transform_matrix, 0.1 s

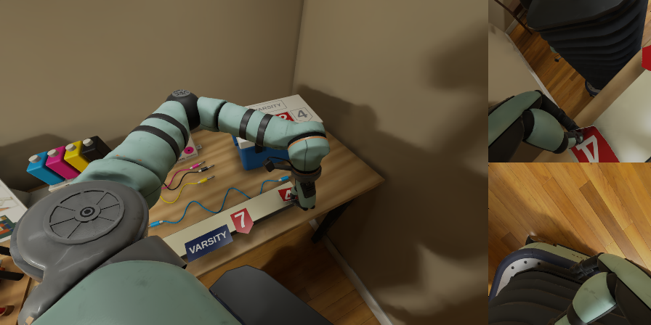R 57 -211 403, 35 82 -45, -28 -37 -89, 81, tips 13 -10 103, 18 89 104, 3 90 105. L 381 101 884, 20 34 -92, 46 80 39, 0, tips 13 -33 104, 15 -41 105, 5 -37 54. Base. Head 36 44. Camera 131 48 1347, 48 42 -77, 58 -81 -8
right matrix: 0.894 -0.277 0.353 0.057 -0.438 -0.371 0.819 -0.211 -0.096 -0.886 -0.453 0.403; gripper: 0.081; thumb: 0.013 -0.010 0.103; index: 0.018 0.089 0.104; middle: 0.003 0.090 0.105
left matrix: -0.866 0.460 0.197 0.381 0.500 0.798 0.336 0.101 -0.002 0.390 -0.921 0.884; gripper: 0.000; thumb: 0.013 -0.033 0.104; index: 0.015 -0.041 0.105; middle: 0.005 -0.037 0.054
base: 0.000 0.000 0.000
head: 0.626 0.769

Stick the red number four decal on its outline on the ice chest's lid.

right matrix: 0.894 -0.277 0.353 0.057 -0.438 -0.372 0.818 -0.210 -0.095 -0.886 -0.453 0.404
left matrix: -0.866 0.451 0.218 0.384 0.501 0.782 0.371 0.107 -0.003 0.430 -0.903 0.902; thumb: 0.014 -0.041 0.102; index: 0.016 -0.034 0.102; middle: 0.005 -0.037 0.053
